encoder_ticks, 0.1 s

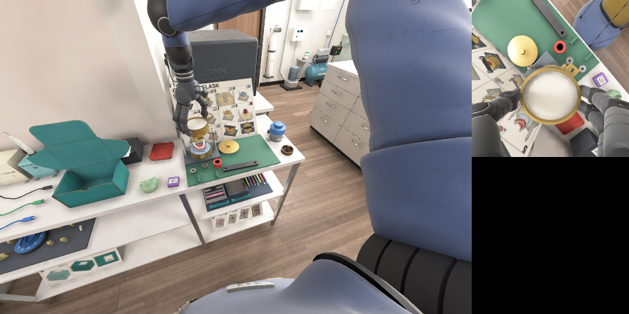R joints 125 19 -115 103 -72 29 37, 735 -19 187, -1 -1 -100, -70 72 -1, 99, tips 0 -62 177, 15 59 178, -15 59 178. Torso joints 600. Camera 135 -24 558, 68 -20 -71, -28 -96 0
3469,2265,739,3215,1234,2381,2465,99,0,-62,177,15,59,178,-15,59,178,600

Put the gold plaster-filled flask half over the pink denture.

3430,2270,735,3231,1256,2335,2525,85,0,-39,176,15,40,177,-15,40,177,600
